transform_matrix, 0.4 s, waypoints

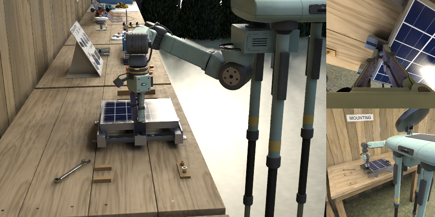R 604 206 108, 0 0 -100, 37 -93 0, 11. Base. Camera 653 1662 599, -8 -95 -31, -100 9 -1
matrix: 0.930 0.368 -0.002 0.604 0.368 -0.930 -0.003 0.206 -0.003 0.002 -1.000 0.108; gripper: 0.011
base: 0.000 0.000 0.000

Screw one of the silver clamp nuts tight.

matrix: 0.842 -0.539 -0.004 0.604 -0.539 -0.842 -0.001 0.207 -0.003 0.003 -1.000 0.108; gripper: 0.000
